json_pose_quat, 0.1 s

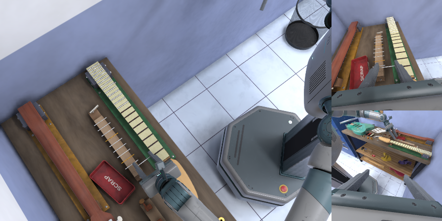R 394 -251 280, 15 73 -67, 96 -28 -9, 128. L 632 369 88, 56 -47 -68, -64 -77 0, 57. Base. Camera 495 630 1318, 8 -35 -93, -98 -22 0
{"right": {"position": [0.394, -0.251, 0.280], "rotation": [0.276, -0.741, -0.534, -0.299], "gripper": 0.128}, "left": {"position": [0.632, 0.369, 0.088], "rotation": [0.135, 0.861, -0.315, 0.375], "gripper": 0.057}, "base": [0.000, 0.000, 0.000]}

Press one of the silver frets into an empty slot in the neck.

{"right": {"rotation": [0.276, -0.741, -0.534, -0.298]}, "left": {"position": [0.600, 0.330, 0.090], "rotation": [0.139, 0.861, -0.316, 0.375], "gripper": 0.047}}
